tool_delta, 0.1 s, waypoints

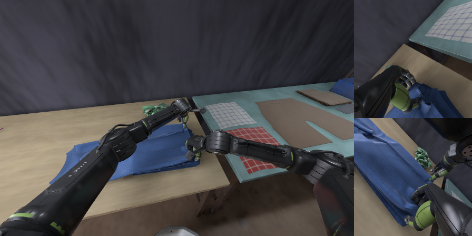R 77 507 327, 0 100 0, -46 0 89, 41, tips 15 18 124, 21 75 125, 4 74 125, -13 71 121, -28 74 110. L 45 506 544, 0 100 -1, -7 -1 -100, 38, tips 15 -19 124, 21 -72 125, 4 -71 125, -13 -74 122, -28 -74 110. Base. Head 0 40. Camera 1369, 0 65 76, 100 0 0

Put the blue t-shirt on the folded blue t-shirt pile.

R501500501500500500502t500499499i500500500m500502500r500505500l500504499 L500500500500499501505t500502500i500497500m500496501r501498499l500497500 B500499500 E500500
